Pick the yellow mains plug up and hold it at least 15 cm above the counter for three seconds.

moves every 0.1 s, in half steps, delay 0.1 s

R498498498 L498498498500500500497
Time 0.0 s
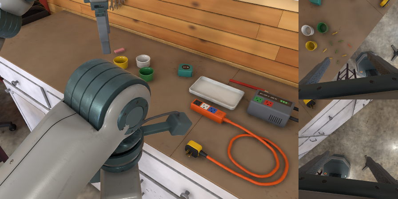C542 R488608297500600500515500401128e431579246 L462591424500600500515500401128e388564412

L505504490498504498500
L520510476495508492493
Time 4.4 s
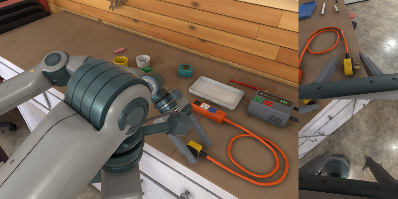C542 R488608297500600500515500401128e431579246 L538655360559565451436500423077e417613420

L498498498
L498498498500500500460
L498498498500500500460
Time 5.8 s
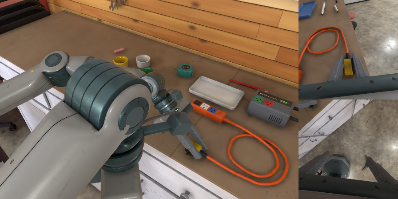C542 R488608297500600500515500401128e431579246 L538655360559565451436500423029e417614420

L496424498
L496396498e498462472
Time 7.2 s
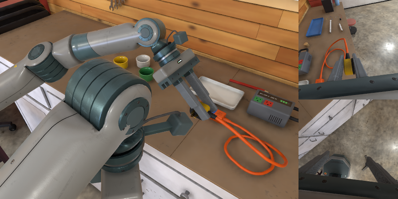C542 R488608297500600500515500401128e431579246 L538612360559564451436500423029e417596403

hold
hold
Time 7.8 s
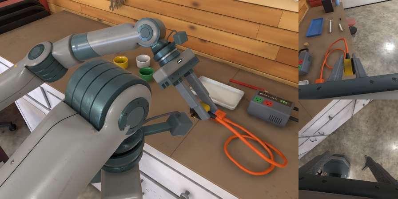C542 R488608297500600500515500401128e431579246 L538612360559564451436500423029e417596403

hold
hold
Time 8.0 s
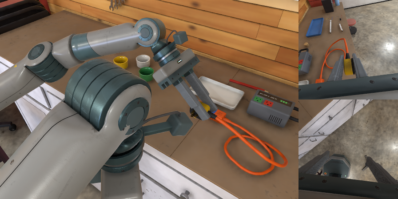C542 R488608297500600500515500401128e431579246 L538612360559564451436500423029e417596403

hold
hold
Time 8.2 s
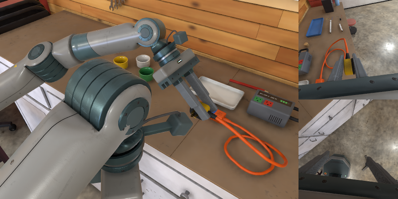C542 R488608297500600500515500401128e431579246 L538612360559564451436500423029e417596403

hold
hold
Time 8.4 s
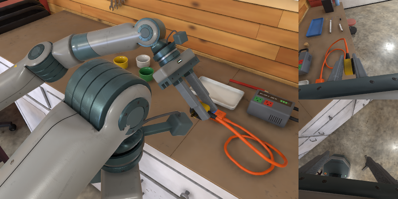C542 R488608297500600500515500401128e431579246 L538612360559564451436500423029e417596403

hold
hold
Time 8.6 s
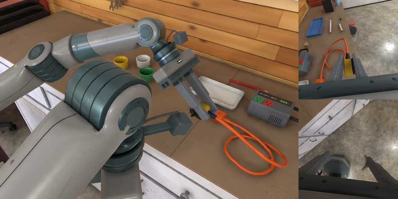C542 R488608297500600500515500401128e431579246 L538612360559564451436500423029e417596403

hold
hold
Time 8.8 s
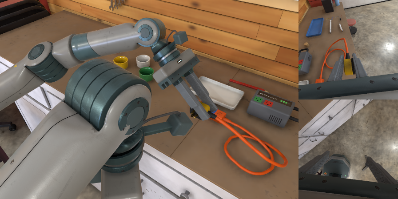C542 R488608297500600500515500401128e431579246 L538612360559564451436500423029e417596403

hold
hold
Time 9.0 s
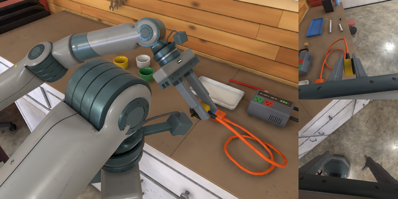C542 R488608297500600500515500401128e431579246 L538612360559564451436500423029e417596403

hold
hold
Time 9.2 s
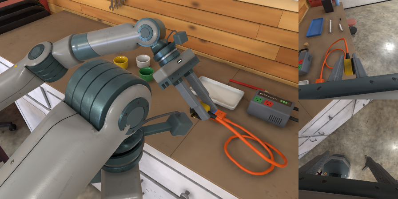C542 R488608297500600500515500401128e431579246 L538612360559564451436500423029e417596403

hold
hold
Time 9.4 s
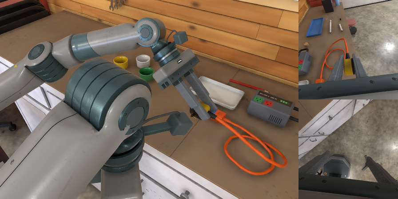C542 R488608297500600500515500401128e431579246 L538612360559564451436500423029e417596403

hold
hold
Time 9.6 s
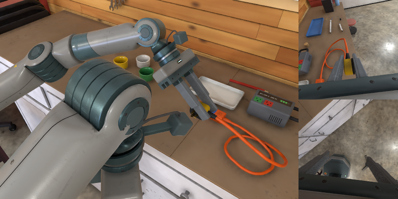C542 R488608297500600500515500401128e431579246 L538612360559564451436500423029e417596403

hold
hold
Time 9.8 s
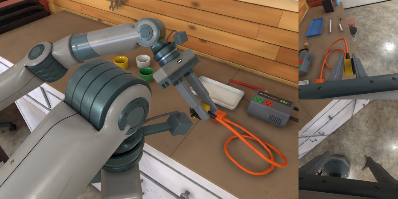C542 R488608297500600500515500401128e431579246 L538612360559564451436500423029e417596403

hold
hold
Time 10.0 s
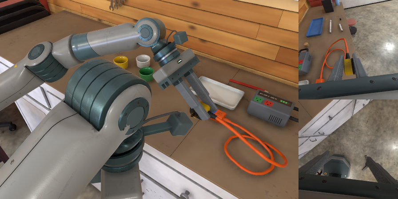C542 R488608297500600500515500401128e431579246 L538612360559564451436500423029e417596403

hold
hold
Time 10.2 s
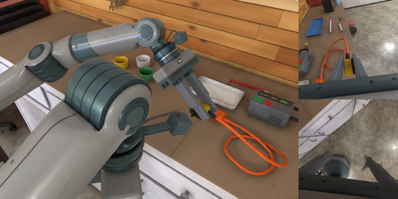C542 R488608297500600500515500401128e431579246 L538612360559564451436500423029e417596403

hold
hold
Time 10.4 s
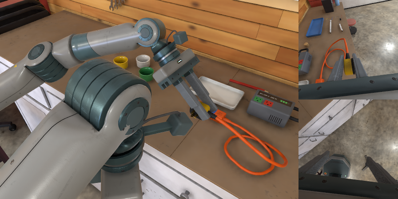C542 R488608297500600500515500401128e431579246 L538612360559564451436500423029e417596403

L496516500
L496538500
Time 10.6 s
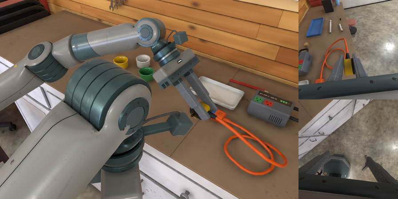C542 R488608297500600500515500401128e431579246 L538612360559564451436500423029e417596404

L496574500
L498600500e500544550
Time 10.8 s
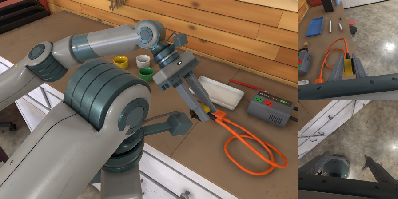C542 R488608297500600500515500401128e431579246 L538616360559564451436500423029e417598408

L498622498e502554552
L498628498e503558546
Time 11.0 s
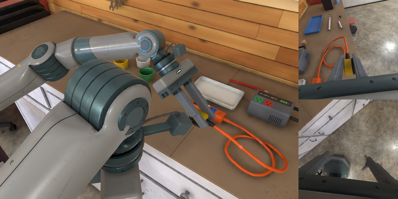C542 R488608297500600500515500401128e431579246 L538625360559564451436500423029e416601412

L496626498e505560538
L496616500e506558530
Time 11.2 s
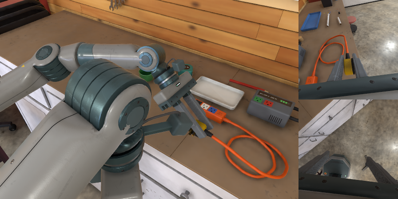C542 R488608297500600500515500401128e431579246 L538636360559564451436500423029e416606417

L496594498e507552520
L496570500e509540511
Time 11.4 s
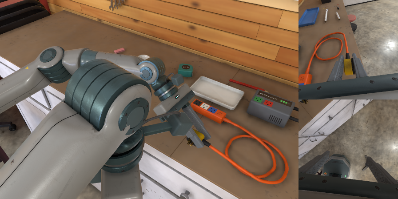C542 R488608297500600500515500401128e431579246 L538646360559564451436500423029e416610419

L496546498e508528503
L496530498
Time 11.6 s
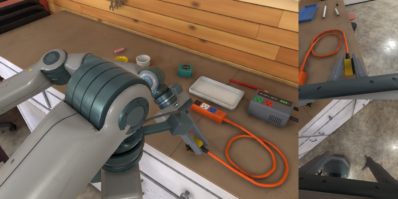C542 R488608297500600500515500401128e431579246 L538652360559564451436500423029e416613420

L498514498
hold
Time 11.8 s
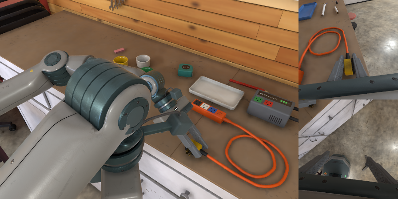C542 R488608297500600500515500401128e431579246 L538655360559564451436500423029e417613421

hold
hold
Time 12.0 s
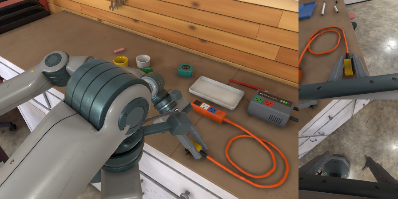C542 R488608297500600500515500401128e431579246 L538655360559564451436500423029e417614421

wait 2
L498498498500500500540
L498498498500500500540
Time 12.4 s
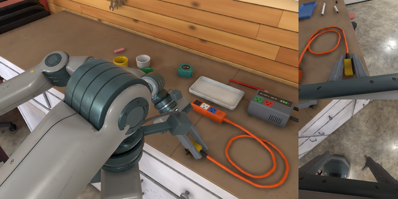C542 R488608297500600500515500401128e431579246 L538655360559564451436500423041e417614420

L498498498500500500536
hold
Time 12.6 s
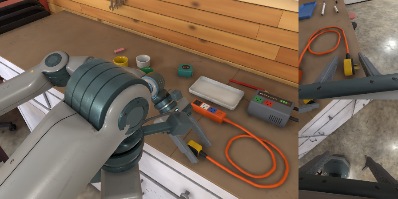C542 R488608297500600500515500401128e431579246 L538655360559564451436500423077e417614420

L496498500
hold
L494490502
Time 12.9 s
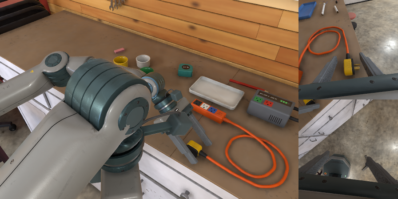C542 R488608297500600500515500401128e431579246 L538655360559564451436500423077e417614421

L488474507
L479446514
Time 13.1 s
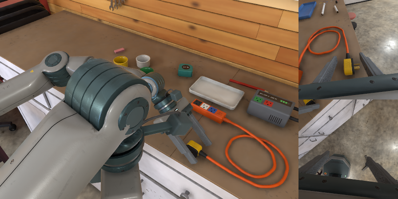C542 R488608297500600500515500401128e431579246 L537655360559564451436500423077e416613421

L468416524
L460394529e471448516
